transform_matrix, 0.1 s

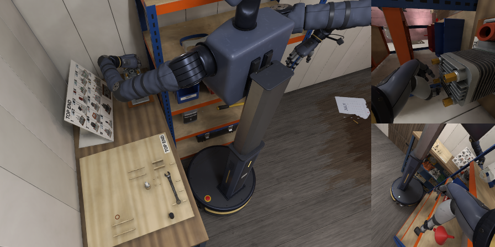R 18 -467 242, 0 0 -100, 13 99 0, 96, tips 15 -12 123, 21 106 124, 4 106 125, -13 107 122, -28 104 102. L 633 211 188, 61 -47 -64, 61 79 1, 18, tips 15 -24 125, 15 -70 125, 6 -43 74, -10 -40 66, -21 -39 60. Base. Camera -420 559 1135, 47 -30 -83, -58 -81 -4
right matrix: -0.991 0.132 -0.002 0.018 0.132 0.991 0.003 -0.467 0.002 0.003 -1.000 0.242; gripper: 0.096; thumb: 0.015 -0.012 0.123; index: 0.021 0.106 0.124; middle: 0.004 0.106 0.125; ring: -0.013 0.107 0.122; little: -0.028 0.104 0.102
left matrix: -0.498 0.612 0.615 0.633 0.396 0.791 -0.466 0.211 -0.771 0.011 -0.636 0.188; gripper: 0.018; thumb: 0.015 -0.024 0.125; index: 0.015 -0.070 0.125; middle: 0.006 -0.043 0.074; ring: -0.010 -0.040 0.066; little: -0.021 -0.039 0.060
base: 0.000 0.000 0.000

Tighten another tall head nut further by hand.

right matrix: -0.991 0.131 -0.002 0.017 0.131 0.991 0.004 -0.467 0.002 0.003 -1.000 0.242
left matrix: -0.504 0.547 0.669 0.631 0.335 0.837 -0.432 0.208 -0.796 0.007 -0.605 0.184; gripper: 0.017; thumb: 0.016 -0.024 0.125; middle: 0.006 -0.044 0.074
